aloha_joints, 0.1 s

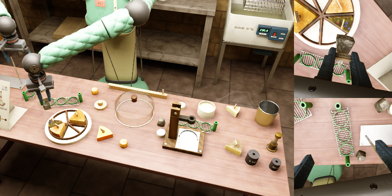R joints -29 123 18 124 107 -62 43, 607 -414 225, 0 0 -100, 0 -100 0, 110. L joints 104 2 -112 72 -70 74 83, 849 -205 187, 0 0 -100, 31 -95 1, 26. Torso joints 576. Base. Camera 1754 325 1093, -72 -4 -69, -6 100 1
[1.809, 0.029, -1.959, 1.254, -1.220, 1.284, 1.442, 0.23, -0.501, 2.145, 0.307, 2.167, 1.863, -1.087, 0.757, 1.00, 0.576, 0.000, 0.000, 0.000]

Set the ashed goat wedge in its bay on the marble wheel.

[1.832, 0.089, -1.997, 1.294, -1.204, 1.261, 1.719, 0.22, -0.501, 2.145, 0.307, 2.167, 1.863, -1.087, 0.757, 1.00, 0.576, 0.000, 0.000, 0.000]
